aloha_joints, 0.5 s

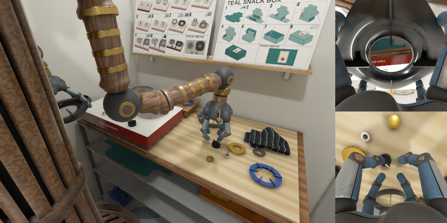R joints -5 -5 59 101 6 -99 -91, 313 -608 881, 1 2 -100, 78 62 2, 52, tips 0 -36 179, 36 0 179, 0 36 179, -36 0 179. L joints -3 -36 -13 138 -4 -94 -68, 296 125 982, 14 -10 -98, -17 98 -12, 195, tips 0 126 167, 127 0 167, 0 -127 167, -127 0 167. Torso joints 615. Base. Camera -374 -473 1362, 88 11 -47, 12 -99 -1
[-0.048, -0.620, -0.224, 2.413, -0.061, -1.641, -1.180, 1.00, 0.000, 0.126, 0.167, 0.127, 0.000, 0.167, 0.000, -0.127, 0.167, -0.127, 0.000, 0.167, -0.092, -0.091, 1.032, 1.764, 0.097, -1.726, -1.596, 0.27, 0.000, -0.036, 0.179, 0.036, 0.000, 0.179, 0.000, 0.036, 0.179, -0.036, 0.000, 0.179, 0.615, 0.000, 0.000, 0.000]

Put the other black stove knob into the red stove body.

[-0.049, -0.619, -0.224, 2.415, -0.062, -1.644, -1.179, 1.00, -0.004, 0.084, 0.178, 0.061, -0.001, 0.180, 0.000, -0.062, 0.181, -0.065, -0.001, 0.180, -0.077, -0.028, 1.084, 1.702, 0.028, -1.690, -1.702, 0.27, 0.000, -0.035, 0.179, 0.036, 0.000, 0.179, 0.000, 0.035, 0.178, -0.036, 0.000, 0.179, 0.615, 0.000, 0.000, 0.000]
